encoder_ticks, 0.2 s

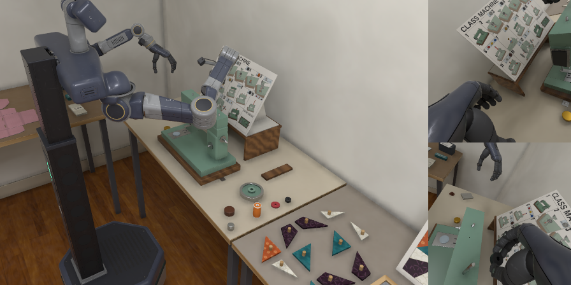R joints 34 88 -68 70 106 -82 -29, 544 -100 1091, -13 3 -99, 37 93 -1, 16, tips 16 33 124, 24 64 125, 6 64 124, -10 43 56, -22 41 51. L joints 71 77 -67 93 90 -76 -10, 504 300 1051, -3 -11 -99, -86 50 -3, 69, tips 15 -5 124, 21 -89 126, 4 -89 126, -13 -89 122, -27 -89 109. Torso joints 589. Base. Camera -303 -1429 1879, 45 70 -56, 84 -54 1
2438,3052,1269,2849,3250,1115,1716,16,16,33,124,24,64,125,6,64,124,-10,43,56,-22,41,51,2852,2918,1285,3106,3073,1183,1933,69,15,-5,124,21,-89,126,4,-89,126,-13,-89,122,-27,-89,109,589,0,0,2048

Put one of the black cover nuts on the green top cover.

2399,3044,1282,2835,3260,1093,1640,1,17,50,118,22,56,122,6,55,121,-10,43,56,-21,41,52,2852,2918,1285,3106,3073,1183,1933,69,15,-5,124,21,-89,126,4,-89,126,-13,-89,122,-27,-88,109,589,0,0,2048
